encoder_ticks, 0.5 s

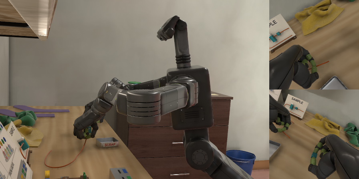R joints 79 31 -74 123 -135 66 -110, 444 52 55, -3 37 -93, 88 44 15, 4, tips 18 33 106, 18 59 108, 7 45 64, -10 42 58, -22 41 52. L joints 95 70 -89 135 57 -72 91, 431 218 31, -5 -27 -96, -96 -25 12, 0, tips 17 -39 107, 19 -52 108, 7 -45 64, -10 -42 57, -22 -41 52. Torso joints 176. Camera 136 1399 390, 9 -99 -12, -99 -10 5
2950,2400,1204,3449,509,2793,800,4,18,33,106,18,59,108,7,45,64,-10,42,58,-22,41,52,3133,2846,1034,3589,2700,1225,3081,0,17,-39,107,19,-52,108,7,-45,64,-10,-42,57,-22,-41,52,176

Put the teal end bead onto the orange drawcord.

2876,2583,1222,3419,505,2557,650,0,18,34,105,19,54,107,7,45,65,-10,42,57,-21,41,53,3067,2754,1074,3605,2695,1281,3338,0,18,-45,104,20,-48,105,7,-45,64,-11,-42,58,-21,-40,53,177
